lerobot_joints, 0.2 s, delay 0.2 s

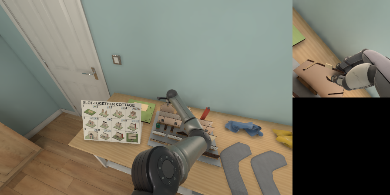R joints 123 143 80 88 -139 -70 38, 54 -702 145, 0 0 -100, -2 -100 0, 0, tips 13 34 104, 19 46 105, 5 45 106, -8 34 53. Torso joints 830. Base. Head -75 40. Camera 71 -85 713, 20 -74 -64, -96 -27 0
{"j1.pos": 123.1, "j2.pos": 143.0, "j3.pos": 80.3, "j4.pos": 87.9, "j5.pos": -139.0, "j6.pos": -69.7, "j7.pos": 38.5, "grip.pos": 0, "thumb_x.pos": 12.8, "thumb_y.pos": 33.8, "thumb_z.pos": 104.3, "index_x.pos": 19.4, "index_y.pos": 45.7, "index_z.pos": 105.1, "middle_x.pos": 4.9, "middle_y.pos": 45.3, "middle_z.pos": 105.9, "ring_x.pos": -8.4, "ring_y.pos": 33.5, "ring_z.pos": 52.8, "t1.pos": 830.2, "forward.pos": 0.0, "left.pos": 0.0, "turn_left.pos": 0.0, "pan.pos": -74.5, "tilt.pos": 40.0}

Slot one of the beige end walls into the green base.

{"j1.pos": 117.3, "j2.pos": 141.5, "j3.pos": 84.0, "j4.pos": 89.6, "j5.pos": -134.8, "j6.pos": -71.8, "j7.pos": 40.1, "grip.pos": 0, "thumb_x.pos": 13.8, "thumb_y.pos": 47.7, "thumb_z.pos": 99.3, "index_x.pos": 18.8, "index_y.pos": 38.4, "index_z.pos": 103.0, "middle_x.pos": 4.1, "middle_y.pos": 36.1, "middle_z.pos": 101.9, "ring_x.pos": -8.3, "ring_y.pos": 33.6, "ring_z.pos": 49.4, "t1.pos": 830.1, "forward.pos": -0.2, "left.pos": 0.3, "turn_left.pos": 0.0, "pan.pos": -74.4, "tilt.pos": 40.0}
